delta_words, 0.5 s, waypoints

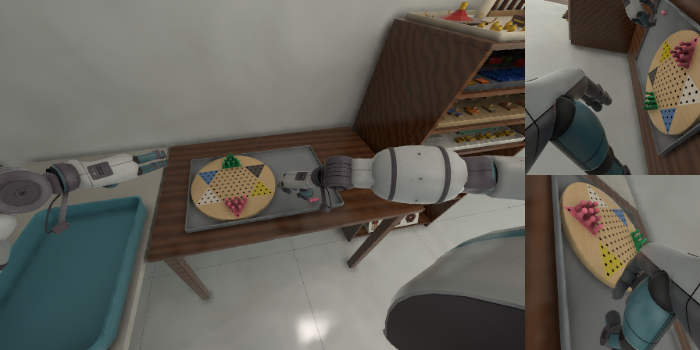R 126 610 478, 10 96 27, -89 -4 45, 9, tips 24 37 133, 26 79 136, 8 55 93. L -373 419 422, -10 66 75, -92 22 -32, 119, tips 21 14 152, 30 -130 154, 6 -130 154. Base. Camera 685, 0 72 69, 100 0 0

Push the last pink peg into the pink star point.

R right 108 down 14 away 15 tipnear 19 cw 43 tipleft 4 open 1t500500500i500500500m500500500 L right 0 tipaway 0t500500500i500500500m500500500 B500500500
